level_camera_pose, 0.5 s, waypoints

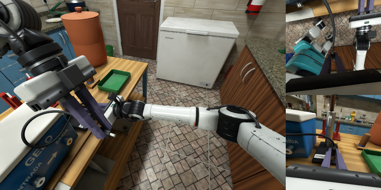R -250 449 374, -89 33 31, 33 0 94, 17. L -98 271 159, 42 87 -26, 35 10 93, 17. Base. Head -5 44. Camera 526, 0 69 72, 100 0 0
R437612343411533531533500594017 L475568290542587474535510593017 B500500500 E500500

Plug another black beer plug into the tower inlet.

R437612344412535531533500594000 L475568290542587474535510593000 E501500
